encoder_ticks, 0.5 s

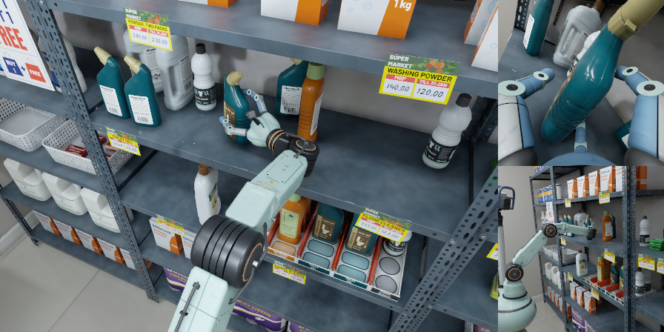R joints 4 37 65 -84 -68 162, 722 177 476, 46 89 -2, 89 -46 3, 99, tips 0 -53 146, 52 30 147, -52 29 147. Torso joints 313. Base. Camera -38 -195 1071, 66 30 -69, 41 -91 0
2099,2463,2782,1093,1276,3886,99,0,-53,146,52,30,147,-52,29,147,313,0,0,2048

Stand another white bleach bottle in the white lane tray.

2177,2378,2930,1110,1232,3825,99,0,-53,146,52,30,147,-52,30,147,313,0,0,2048
